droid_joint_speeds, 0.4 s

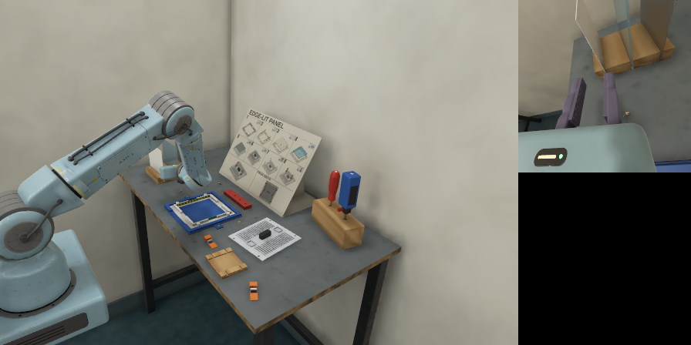R joints -6 61 22 96 -68 -62 -136, 570 379 897, 3 97 -23, 99 -5 -9, 26. Torso joints 529. Base. Camera 71 -796 1481, 55 72 -43, 81 -59 4

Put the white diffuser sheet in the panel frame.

[-0.04, 0.08, -0.01, -0.15, -0.11, -0.10, -0.06, 0.64, 0.000, 0.000, 0.000, 0.000]
